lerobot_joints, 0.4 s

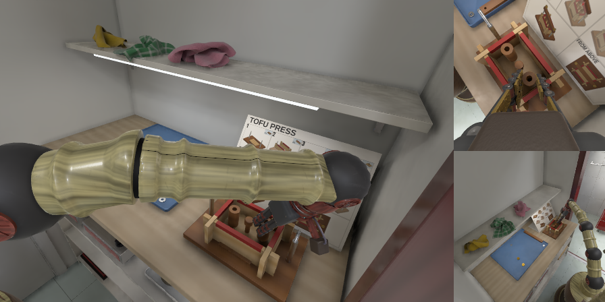R joints 37 41 14 42 26 90 -105, 696 -353 112, 18 42 -89, 92 -40 0, 30. Torso joints 17. Base. Camera 338 -512 554, 64 56 -52, 69 -72 6
{"j1.pos": 37.3, "j2.pos": 40.9, "j3.pos": 13.9, "j4.pos": 42.0, "j5.pos": 26.3, "j6.pos": 90.0, "j7.pos": -105.2, "grip.pos": 22, "t1.pos": 16.9, "forward.pos": 0.0, "left.pos": 0.0, "turn_left.pos": 0.0}

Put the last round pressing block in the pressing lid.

{"j1.pos": 37.6, "j2.pos": 40.3, "j3.pos": 14.3, "j4.pos": 42.7, "j5.pos": 26.4, "j6.pos": 89.8, "j7.pos": -105.6, "grip.pos": 1, "t1.pos": 16.9, "forward.pos": -0.2, "left.pos": 0.0, "turn_left.pos": 0.0}
